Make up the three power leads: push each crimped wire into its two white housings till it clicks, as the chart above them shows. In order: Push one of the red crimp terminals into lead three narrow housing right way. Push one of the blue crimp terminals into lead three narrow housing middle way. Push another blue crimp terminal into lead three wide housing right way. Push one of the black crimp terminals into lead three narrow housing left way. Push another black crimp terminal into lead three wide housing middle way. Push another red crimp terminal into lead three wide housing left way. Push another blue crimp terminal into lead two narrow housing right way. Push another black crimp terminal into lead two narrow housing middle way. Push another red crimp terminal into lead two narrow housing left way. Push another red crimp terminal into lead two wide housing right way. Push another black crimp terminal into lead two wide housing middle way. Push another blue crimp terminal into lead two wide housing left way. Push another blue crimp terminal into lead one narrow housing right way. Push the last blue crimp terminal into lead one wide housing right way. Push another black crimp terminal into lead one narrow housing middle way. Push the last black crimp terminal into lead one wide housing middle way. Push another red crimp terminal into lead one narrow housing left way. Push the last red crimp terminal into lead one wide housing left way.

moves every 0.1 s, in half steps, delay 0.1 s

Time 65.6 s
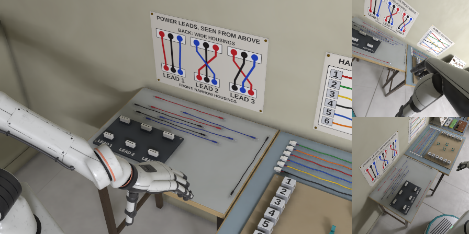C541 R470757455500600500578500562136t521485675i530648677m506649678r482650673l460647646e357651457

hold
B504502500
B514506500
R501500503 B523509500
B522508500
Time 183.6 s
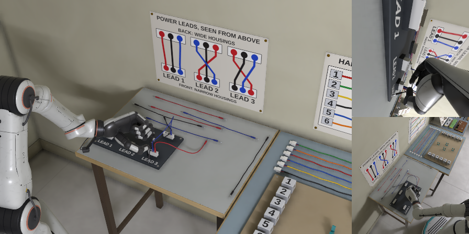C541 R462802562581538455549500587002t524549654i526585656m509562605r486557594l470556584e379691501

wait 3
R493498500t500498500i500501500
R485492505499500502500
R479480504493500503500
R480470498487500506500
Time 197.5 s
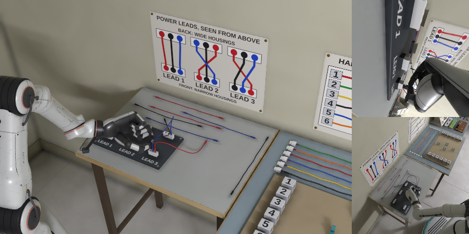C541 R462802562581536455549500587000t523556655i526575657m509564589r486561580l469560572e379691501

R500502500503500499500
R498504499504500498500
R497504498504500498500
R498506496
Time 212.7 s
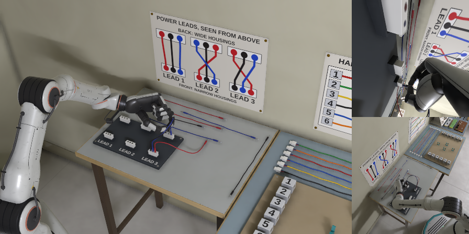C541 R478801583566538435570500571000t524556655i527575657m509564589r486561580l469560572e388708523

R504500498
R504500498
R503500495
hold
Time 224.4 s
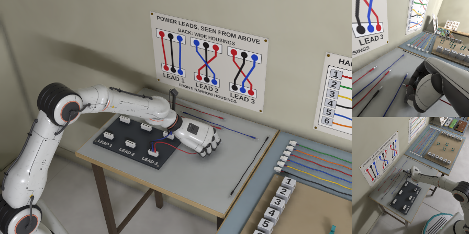C541 R512818577516592536592500460000t525555654i526576657m509562605r486557594l470555585e408702503

Rt500501499i501497498r500500499l500500499
Rt500504497i501494496m500500496r500500496l500501497
Rt501507496i502492495l501501496
Rm500500495r500500496l501501496
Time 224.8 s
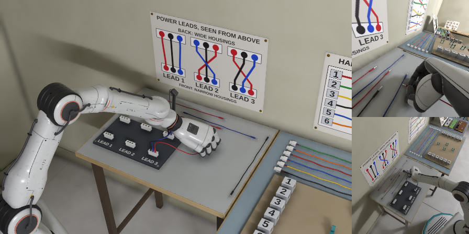C541 R512818577516592536592500460000t525555654i527575657m509562604r486557593l470556583e408702503

Ri501492496m500500495r500500496l501501496
Rr500500496
Rm500500496r500501496l500501497
Rm500500496r499501496l500501497
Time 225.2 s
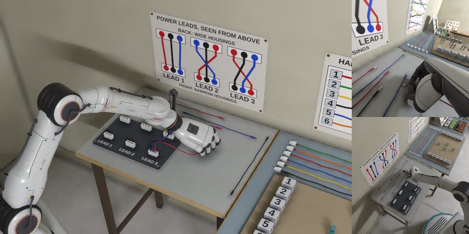C541 R512818577516592536592500460000t525555654i526575657m509562598r486557587l470557578e408702503

R498490499t501509496i502491495m500500496r499501496l500501497
R497478498m500500496r499501496l500501497
R495460497t500506497i501494496m500500496r500501497l500501497
R491442495t500504498i500496498m500501497r500502497
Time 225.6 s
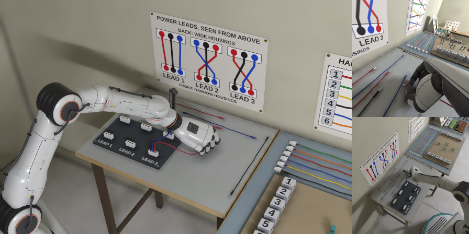C541 R512816577516592536592500460000t525555654i527575657m509562593r486558582l469559574e408701502

R485426493494496499500m500502498
R478410494481488496500r499502499
R471402494468482495500t501505497i501495497
R468402495457476493500t501506497i501494496
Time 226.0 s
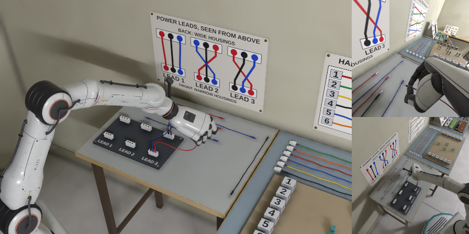C541 R509801575516594531593496464000t524555654i526575657m510564589r486560580l469559572e401696497

R464412497451474492500t501507497i501493496
R461424500451474492500t501508496i501492495
R456432507451472492500t502509496i502491495
R452440513451472492500
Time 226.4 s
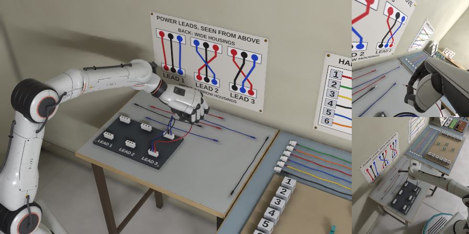C541 R501782573519598502597481485000t525555654i526575657m510564589r485560580l469559572e394692496

R448450520450472494500
R445458525449472493500
R441466528450474491500
R439472531451474492500
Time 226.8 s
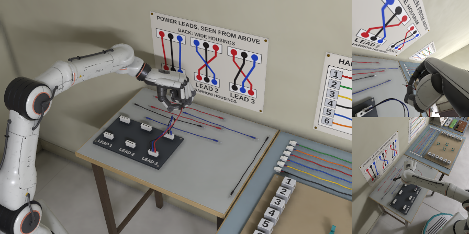C541 R491770576529591471596475515000t525555654i527575657m510564589r485560580l469559572e389692499

R439478536451474492500
R436488541451472492500
R440510538451472492500
R451538536451474492500
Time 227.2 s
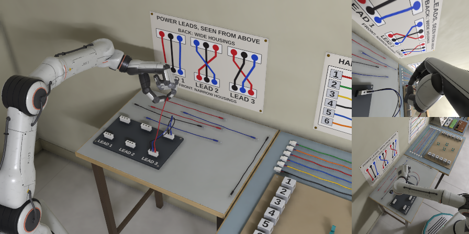C541 R478765583543574448588479542000t525555654i527575657m510564589r485560580l469559572e385694505

R470570526451474492500
R493594515454474491500
R507604504462478494500
R514600497474484496500
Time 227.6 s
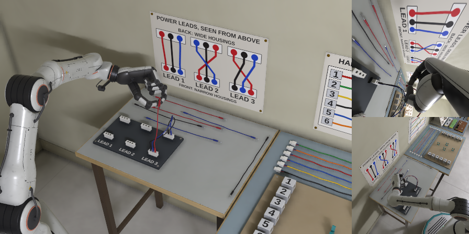C541 R472777589559548436576493565000t525555654i527575657m510564589r485560580l469559572e384701516

R514584492488492497500
R512562488
R508540491502498501500
hold
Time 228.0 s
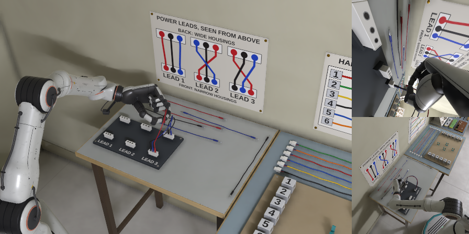C541 R475795588565538434571500570000t525555654i527575657m510564589r485560580l469559572e386708523

R499500497t501508496i501492496r500501499
R499498497t501505497i501495497m500500499
Rt501504498i500497498
hold
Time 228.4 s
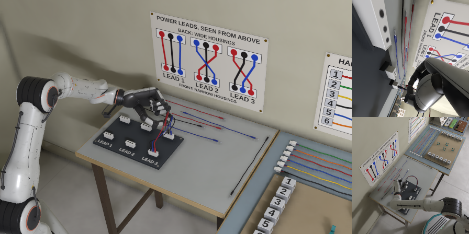C541 R476797587565539435571500571000t525555654i527575657m510564589r485561579l469559572e387708523

Rm500500501
hold
hold
R499500495
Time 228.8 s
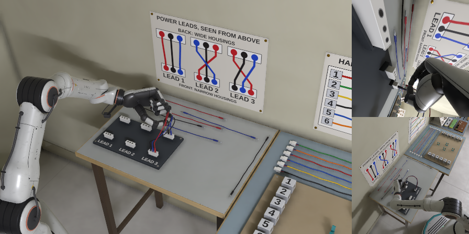C541 R476797587565539435571500571000t525555654i526575657m510564589r486561579l469559572e387708523

R498502492497500501500
R499504490
R499506490
R498506487
